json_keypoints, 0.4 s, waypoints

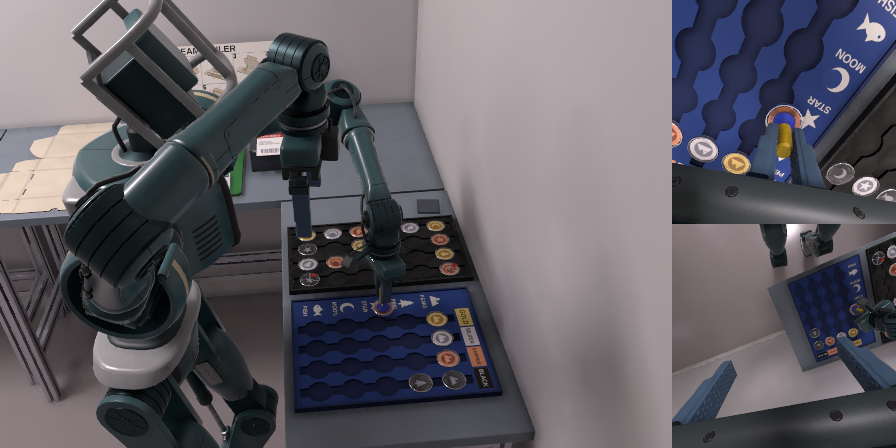R 318 -152 518, 0 0 -100, 0 100 0, 110. L 417 134 75, 0 1 -100, -45 89 0, 15. Base. Camera 437 -905 1059, -9 79 -61, 100 8 -4
{"right": {"points": [317.7, -151.7, 637.8, 317.8, -216.8, 517.9, 317.8, -86.8, 517.8]}, "left": {"points": [416.7, 133.0, 195.3, 409.5, 149.2, 75.3, 425.1, 118.3, 75.2]}, "base": [0.0, 0.0, 0.000]}

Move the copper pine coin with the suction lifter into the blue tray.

{"right": {"points": [317.9, -152.1, 637.6, 317.9, -217.1, 517.6, 317.9, -87.1, 517.6]}, "left": {"points": [463.2, 45.8, 193.2, 458.8, 54.5, 73.2, 470.5, 38.1, 73.3]}}
